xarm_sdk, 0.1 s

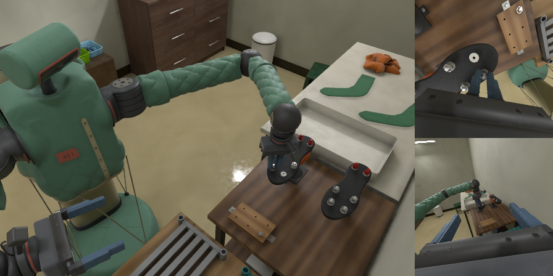R 621 -82 406, 17 98 -7, 98 -17 9, 110. L 634 470 171, 0 0 -100, -56 -83 0, 15. Camera 969 -133 928, -54 48 -70, 66 75 1
right.set_servo_cartesian([620.6, -82.2, 406.2, 130.2, -83.6, 130.0])
right.set_gripper_position(850)
left.set_servo_cartesian([634.0, 470.1, 170.8, -180.0, 0.1, -34.1])
left.set_gripper_position(115)

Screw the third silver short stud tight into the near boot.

right.set_servo_cartesian([620.8, -82.0, 406.1, 129.5, -83.6, 130.7])
left.set_servo_cartesian([634.4, 470.4, 170.9, -180.1, 0.1, -62.6])
left.set_gripper_position(53)
